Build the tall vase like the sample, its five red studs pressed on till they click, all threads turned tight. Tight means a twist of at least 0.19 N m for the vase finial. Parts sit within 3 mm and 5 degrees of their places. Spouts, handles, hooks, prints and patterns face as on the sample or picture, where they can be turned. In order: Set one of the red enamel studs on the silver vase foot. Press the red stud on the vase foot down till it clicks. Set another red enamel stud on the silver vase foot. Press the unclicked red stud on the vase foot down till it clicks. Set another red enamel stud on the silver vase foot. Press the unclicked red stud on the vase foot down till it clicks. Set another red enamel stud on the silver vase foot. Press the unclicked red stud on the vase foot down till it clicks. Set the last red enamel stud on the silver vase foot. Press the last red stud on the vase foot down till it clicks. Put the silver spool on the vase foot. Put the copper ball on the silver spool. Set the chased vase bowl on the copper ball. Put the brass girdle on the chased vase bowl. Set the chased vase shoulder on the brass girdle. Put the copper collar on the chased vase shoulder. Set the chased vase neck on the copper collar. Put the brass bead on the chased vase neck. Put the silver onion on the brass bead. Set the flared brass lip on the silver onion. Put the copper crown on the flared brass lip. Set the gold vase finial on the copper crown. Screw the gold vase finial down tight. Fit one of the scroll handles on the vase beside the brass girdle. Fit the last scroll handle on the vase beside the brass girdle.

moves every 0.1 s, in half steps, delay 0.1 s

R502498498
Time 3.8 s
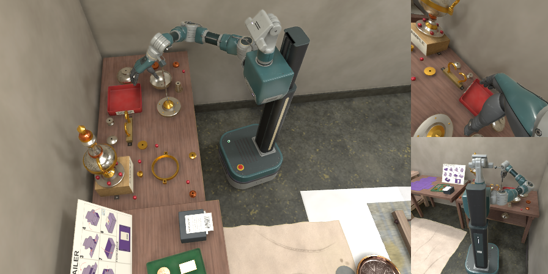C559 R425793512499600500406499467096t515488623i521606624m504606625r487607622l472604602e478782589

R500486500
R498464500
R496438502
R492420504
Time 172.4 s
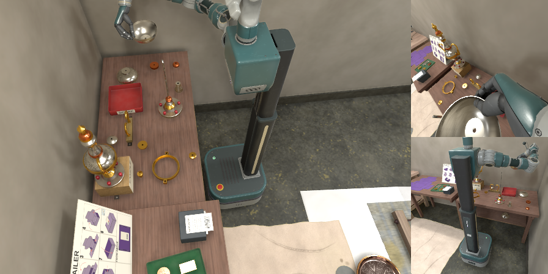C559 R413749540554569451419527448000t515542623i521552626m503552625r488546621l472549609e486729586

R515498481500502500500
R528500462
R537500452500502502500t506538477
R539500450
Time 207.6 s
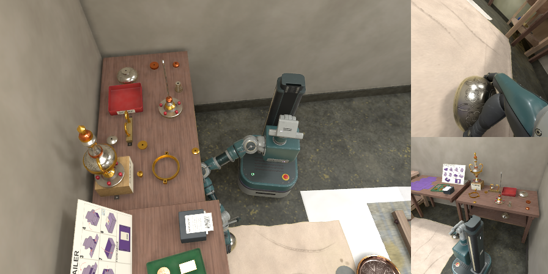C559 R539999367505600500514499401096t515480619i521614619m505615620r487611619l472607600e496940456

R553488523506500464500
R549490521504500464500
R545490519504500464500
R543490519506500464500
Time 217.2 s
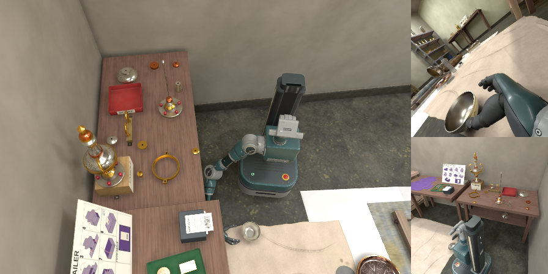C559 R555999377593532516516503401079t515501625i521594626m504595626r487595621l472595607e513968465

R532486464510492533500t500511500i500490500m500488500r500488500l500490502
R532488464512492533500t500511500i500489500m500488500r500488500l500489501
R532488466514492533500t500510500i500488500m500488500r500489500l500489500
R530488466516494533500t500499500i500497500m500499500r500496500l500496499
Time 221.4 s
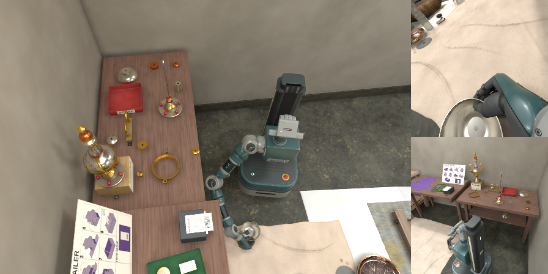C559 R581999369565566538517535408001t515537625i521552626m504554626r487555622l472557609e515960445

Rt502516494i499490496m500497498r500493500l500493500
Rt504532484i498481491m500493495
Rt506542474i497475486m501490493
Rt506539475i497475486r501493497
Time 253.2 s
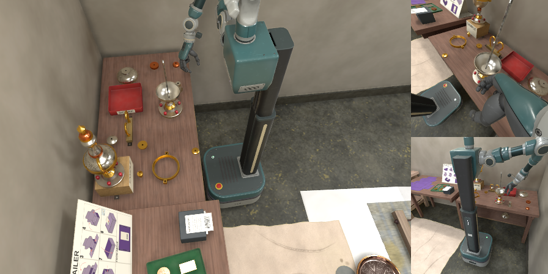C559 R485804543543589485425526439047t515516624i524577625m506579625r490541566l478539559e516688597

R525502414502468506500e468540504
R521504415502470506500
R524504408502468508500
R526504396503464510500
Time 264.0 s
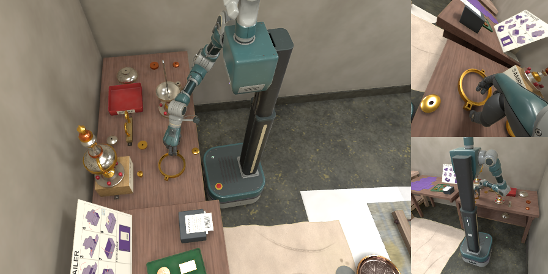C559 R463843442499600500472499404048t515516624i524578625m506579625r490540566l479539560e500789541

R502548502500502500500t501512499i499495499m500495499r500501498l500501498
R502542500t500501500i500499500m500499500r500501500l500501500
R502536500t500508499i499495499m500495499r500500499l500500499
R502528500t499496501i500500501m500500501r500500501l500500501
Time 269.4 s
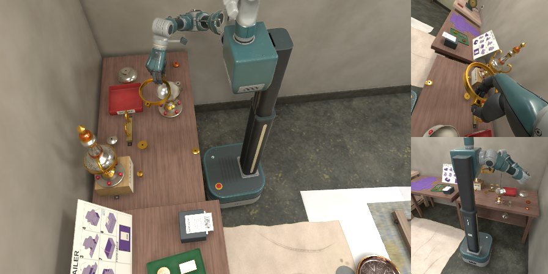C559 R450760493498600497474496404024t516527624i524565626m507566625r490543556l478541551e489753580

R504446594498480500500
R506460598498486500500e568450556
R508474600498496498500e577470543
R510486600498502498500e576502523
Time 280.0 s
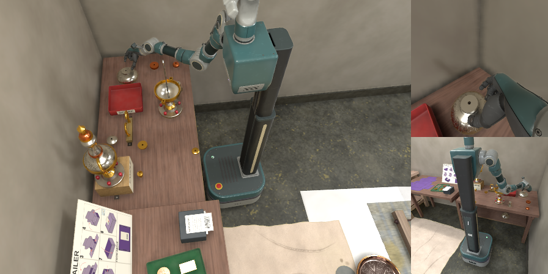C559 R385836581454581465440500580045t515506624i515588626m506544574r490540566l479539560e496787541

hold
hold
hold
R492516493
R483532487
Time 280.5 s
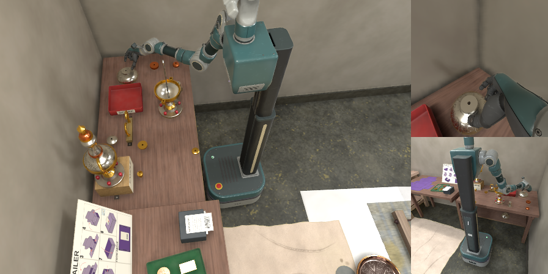C559 R384836581454581465440500580045t515506624i515588626m506544574r490540566l479539560e496787541

R481538485
R483532487
R487526489502500500500
R491520491
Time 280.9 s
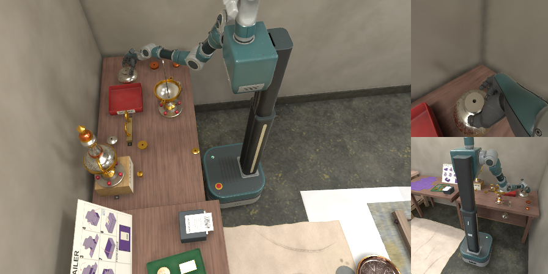C559 R380845578454582465440500580045t515506624i515588626m506544574r490540566l479539560e489784540

hold
R502500496
hold
Rt500503500i500498500
R502498498t500505500i500496500
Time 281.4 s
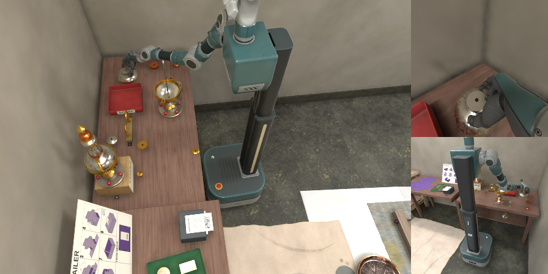C559 R379846578454582466440500580045t515506624i515588626m506544574r490540566l479539560e488783540

Rt500505500
Rt500504500i500496500
Rt500504500i500496500
Ri500496500
Rt500503500i500495500
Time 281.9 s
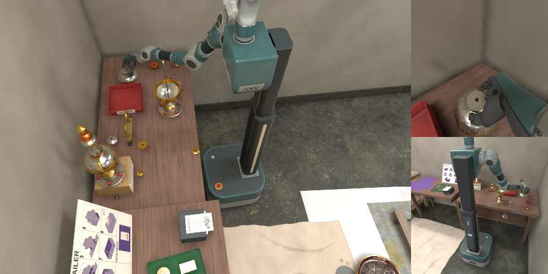C559 R379846578454582466440500580036t515512624i515582626m506544574r490540566l479539560e488783540

Rt500503500i500495500
Rt500503500i500495500
Rt500504500i500499500
Ri500495500
Rt501512499i501487498m500500498r500500497l500500498
Rt501520497i502479496m500500497
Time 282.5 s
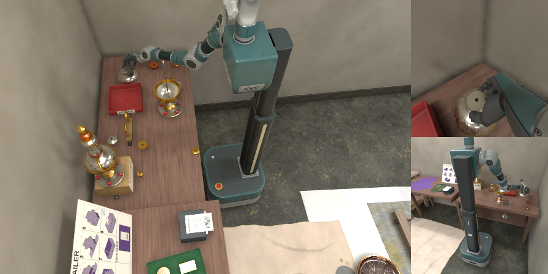C559 R379846578454582466440500580031t515514625i515577626m506544574r490540566l479539559e488783540

Rt501522496i502478495m500500497r500500497l501500497
Rt501524495i502477494m500500497r500500497
Rm500500497r500500497l501501497
Rm500500497r500500497
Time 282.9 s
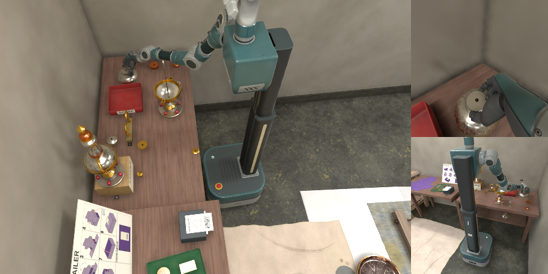C559 R379846578454582466440500580030t515515625i515576625m506544569r490540562l479540556e488783540

Rm500500497r500500497l500500498
Ri503477495m500500497r500500497l500500498
R502494498
R502474498m500500497r500501498l500501498
R504448496500498500500
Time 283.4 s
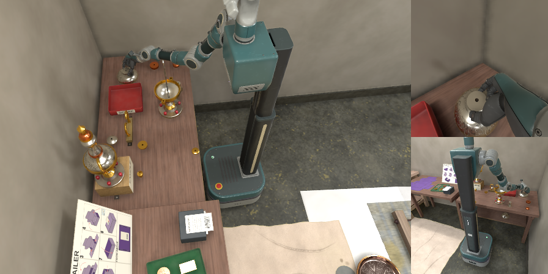C559 R379846578454582466440500580029t515516624i515576625m506544566r491540558l479540553e489784540

R513424491500490500500
R529414484500482500500m500501498r499501499l500501499
R543410477500470502500
R554412469498462502500
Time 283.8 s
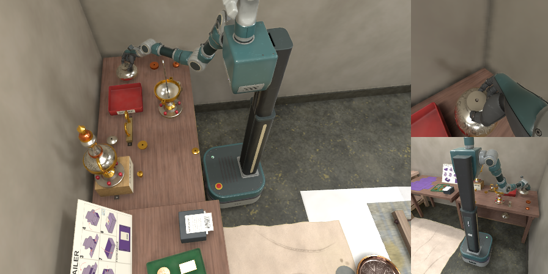C559 R382833576457582463435500576029t514516624i516576626m506544563r490541557l479541552e494786540

R558414464498458500500r500502499
R558414462500456500500
R556412463500456500500
R554412463500458500500
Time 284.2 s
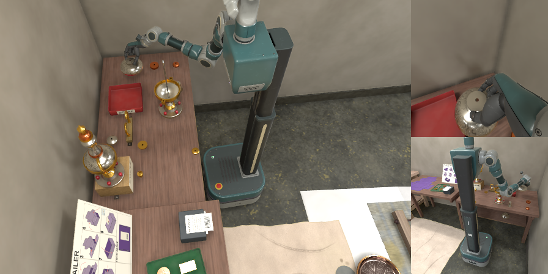C559 R395813568471582451414500551030t514516624i516576626m506545562r490543556l478542551e508787551

R552410463498460500500e516486539
R552408463498462500500
R550406461498462500500
R550406463500464500500
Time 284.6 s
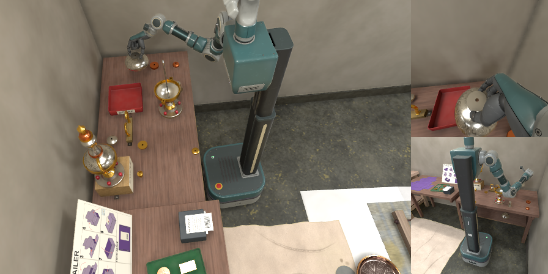C559 R407795560486582445403500525030t514516624i516576626m506545562r490543556l478542551e512784559

R550408463500464500500
R550408463498462500500t503523495
R550408463498462500500
R552408463498462500500
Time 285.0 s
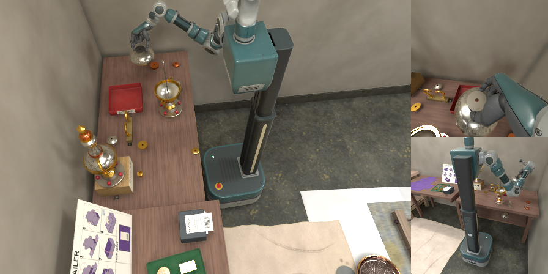C559 R417778553499582443400500502030t514516624i516576626m506545562r490543556l478542551e511780565

R554408463498462502500
R554410463498460502500e487454547
R554414465500462500500e498438562
R550422469500466498500e498436558
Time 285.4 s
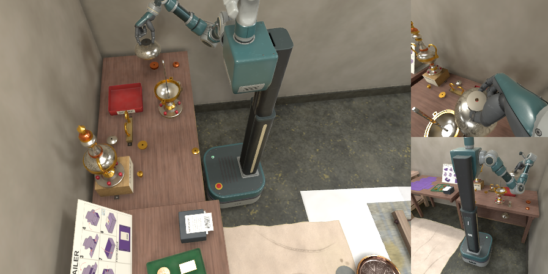C559 R430758545516583446404499471030t515516624i516576626m506545562r490543556l478542551e508769576

R539438476498474500500e492454539
R525456480498482500500e496466528
R513476489498490500500e499478518
hold
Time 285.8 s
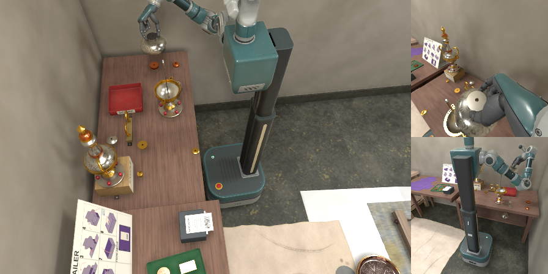C559 R437747540525583449410500455030t515516624i516576626m506545562r490543556l478542551e507761583

hold
hold
hold
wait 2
R513498479
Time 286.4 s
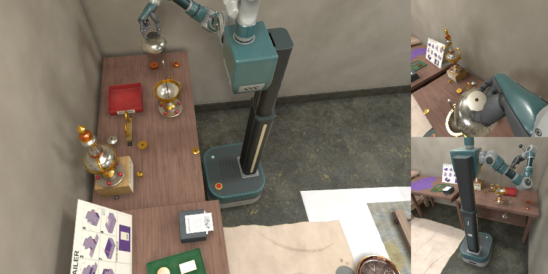C559 R437747540525582449411499455030t515516624i516576626m506545562r490543556l478542551e508761583

R522500461
R529502448500498498500
R531502444
R531502444
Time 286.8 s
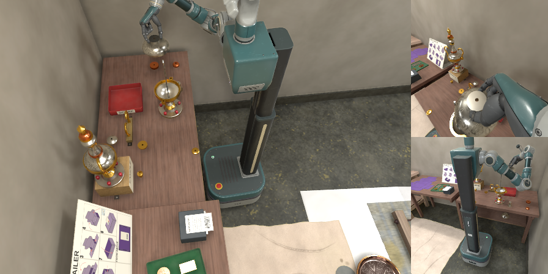C559 R441747534526582449411500454030t515516624i516576626m506545562r490543556l478542551e509763582

R531502444502500500500
R531502444
R529506446
R520524463
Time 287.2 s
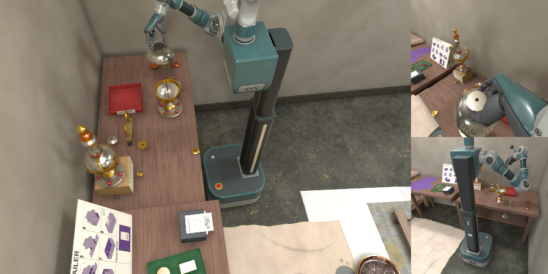C559 R447748521526582450411501454030t515516624i516576626m506545562r490543556l478542551e510766580

R511542481
R506552494
R504550498
R502536498
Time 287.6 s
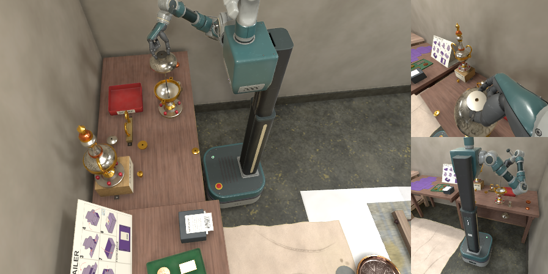C559 R449757517527582450411501454030t515516624i516576626m506545562r490543556l478542551e517772576

R502524498
R502518498
R502516498
hold
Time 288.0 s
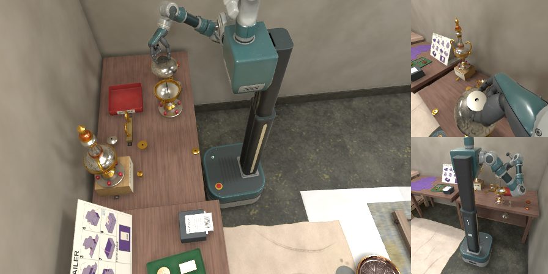C559 R449763517527582450411501454030t515516624i516576626m506545562r490543556l478542551e520774574

hold
R502498500
hold
hold
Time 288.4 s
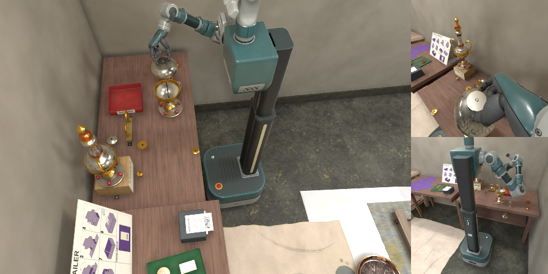C559 R449764517527582450411501454030t515516624i516576626m506545562r490543556l478542551e520774574

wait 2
R504524498
R504550498e529522478
R504574498
R502586498500500500500
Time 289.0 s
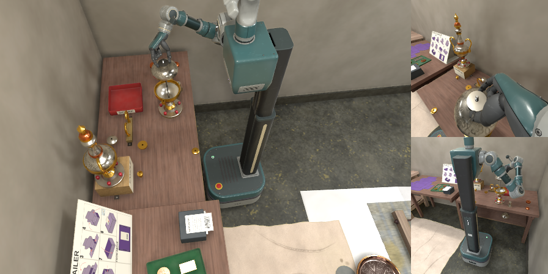C559 R449771517527582450411501454030t515516624i516576626m506545562r490543556l478542551e525777570

R502592498
R502590498
R502586498
R502578498
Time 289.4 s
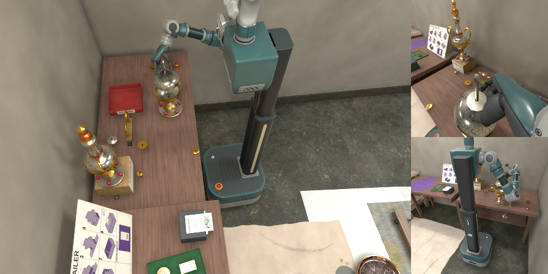C559 R449791517527582449411501454030t515516624i516576626m506545562r490543556l478542551e533781565

R502556498
R504534500
R502518498
R502512498
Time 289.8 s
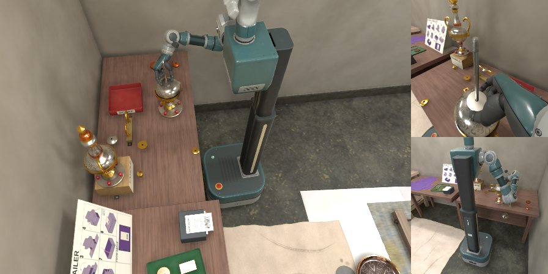C559 R449802517527582450411501454030t515516624i516576626m506545562r490543556l478542551e536783563

R502512498
R502512500
hold
hold
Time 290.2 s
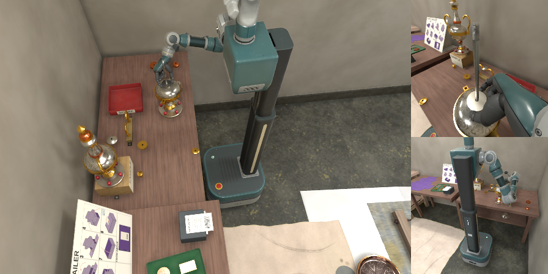C559 R449805517527582450411501454030t515516624i516576626m506545562r490543556l478542551e536783562

R502500498
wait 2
Rt501512498i500488498
Rt501500500i500499500
Rt500499500i500501500
Rt500499500i500502500
R502500498t500499500i500502500
R502500498t500498500i500502500
Rt500492500i500508500m500499504r500499504l500499501
Rt500493500i500507500m500499506l501497503
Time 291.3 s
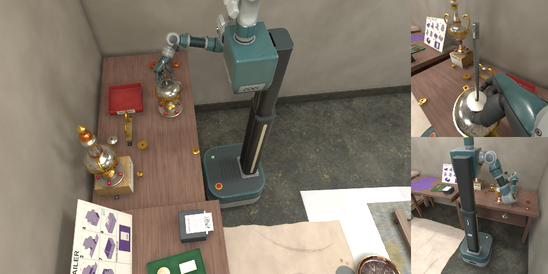C559 R449805517527582450411501454035t515512624i516580626m506545562r490543556l478542551e537783562

Rt500496500m500501507r500498507l501498505
Rm500500506l500499503
R497494510m500500505r500501503l500500502e494500500
R486484531m500499504r500500502l500500502e483494509
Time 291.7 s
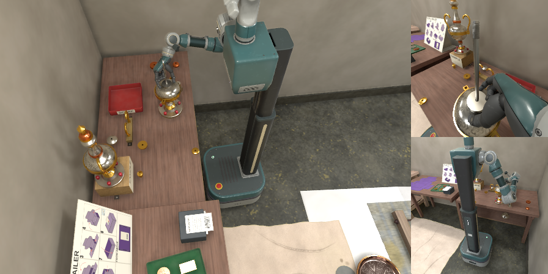C559 R449804518527582450411501454043t515507624i515586626m506544571r490541563l478539556e536783562

R475484554500504500500t500495500i500505500r500500502
R470494572502512500500m500500502
R473514584502522502500m500500501l500500502
R477534590502534502500r500499501
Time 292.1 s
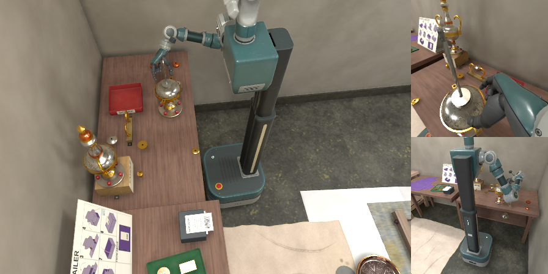C559 R442804532522583448408501462049t515503624i515591626m506544574r490541565l478539558e534781565

R482548591504542502500
R482552593506544502500
R482554593506542502500
R482554593506544500500
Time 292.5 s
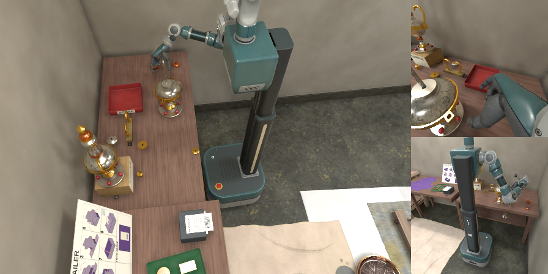C559 R438813550507584446401501488050t515502624i515591626m506544574r490540566l478539559e538782563

R480552593506544500500
R480552591506544500500
R480554591506544500500
R480554591506544500500
